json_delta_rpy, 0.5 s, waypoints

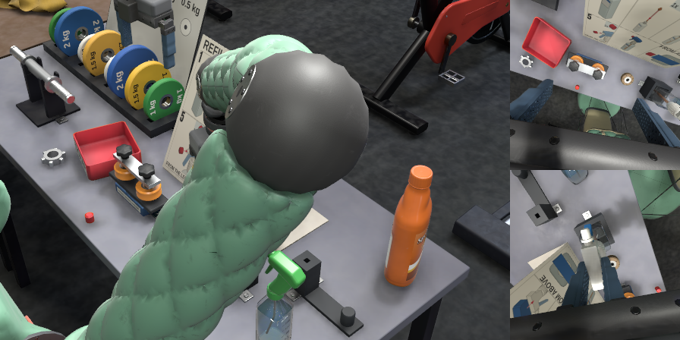R 526 -84 243, 0 0 -100, -93 36 0, 18. L 610 202 360, 0 0 -100, 0 -100 0, 110. Camera -117 -721 1028, 57 51 -64, 67 -74 1

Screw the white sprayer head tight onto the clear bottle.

{"right": {"position": {"x": 0.1, "y": 0.5, "z": -2.0}, "rotation": {"roll": 0.1, "pitch": 0.1, "yaw": 0.6}, "grip": 0.79}, "left": {"position": {"x": 0.4, "y": 0.3, "z": 0.3}, "rotation": {"roll": 0.1, "pitch": -0.1, "yaw": 0.0}}}
